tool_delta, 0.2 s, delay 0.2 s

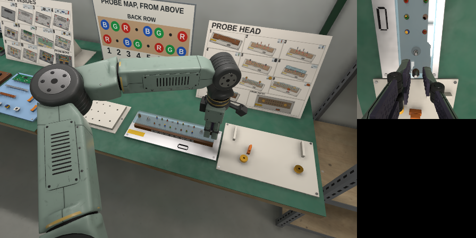R 107 553 401, 0 100 0, 30 -1 95, 20. Base. Camera 621, -1 77 63, 100 1 0

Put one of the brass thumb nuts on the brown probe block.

R489496474500500498520 B500500500
